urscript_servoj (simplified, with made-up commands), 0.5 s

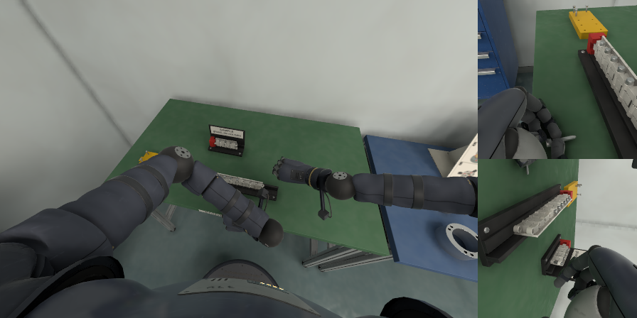R joints 78 54 -118 118 -14 -21 26, 499 -116 106, 77 6 -64, -7 100 0, 25, tips 15 19 124, 15 74 125, 7 44 74, -10 40 66, -22 39 59. L joints 62 -2 -123 97 49 -115 -139, 367 53 -4, 56 5 -83, 8 -100 0, 0, tips 18 -37 105, 19 -52 107, 6 -43 72, -10 -40 64, -21 -39 58. Torso joints 769. Base. Head 7 54. Camera 123 8 651, 59 7 -80, 12 -99 0
right: servoj([1.3608, 0.9454, -2.0539, 2.0676, -0.2378, -0.3690, 0.4493])
right: rq_move(189)
right: set_thumb([0.015, 0.019, 0.124])
right: set_index([0.015, 0.074, 0.125])
right: set_middle([0.007, 0.044, 0.074])
right: set_ring([-0.010, 0.040, 0.066])
right: set_little([-0.022, 0.039, 0.059])
left: servoj([1.0802, -0.0299, -2.1433, 1.6912, 0.8546, -1.9992, -2.4255])
left: rq_move(255)
left: set_thumb([0.018, -0.037, 0.105])
left: set_index([0.019, -0.052, 0.107])
left: set_middle([0.006, -0.043, 0.072])
left: set_ring([-0.010, -0.040, 0.064])
left: set_little([-0.021, -0.039, 0.058])
set_torso([0.769])
set_base([0.000, 0.000, 0.0000])
set_head([0.1155, 0.9358])

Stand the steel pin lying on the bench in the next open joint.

right: servoj([1.3610, 0.9460, -2.0538, 2.0674, -0.2380, -0.3681, 0.4495])
right: set_index([0.015, 0.075, 0.126])
right: set_middle([0.007, 0.044, 0.073])
right: set_ring([-0.010, 0.040, 0.065])
right: set_little([-0.021, 0.039, 0.059])
left: servoj([1.1171, -0.0319, -2.1392, 1.7312, 0.8959, -2.0110, -2.4067])
left: set_thumb([0.018, -0.039, 0.105])
left: set_index([0.020, -0.050, 0.107])
left: set_middle([0.006, -0.043, 0.069])
left: set_ring([-0.010, -0.040, 0.060])
left: set_little([-0.021, -0.040, 0.055])
set_base([0.000, 0.000, -0.0002])
